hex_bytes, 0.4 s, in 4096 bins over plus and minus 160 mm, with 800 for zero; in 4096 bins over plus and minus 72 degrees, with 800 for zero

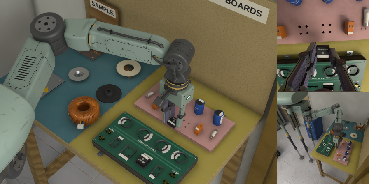R 106 938 810, 1 100 1, 72 0 -69, 27. Base. Camera 1008, 0 71 70, 100 0 0

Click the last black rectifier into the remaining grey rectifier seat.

3E871A7AD7FF7FC7D5FEB800800800
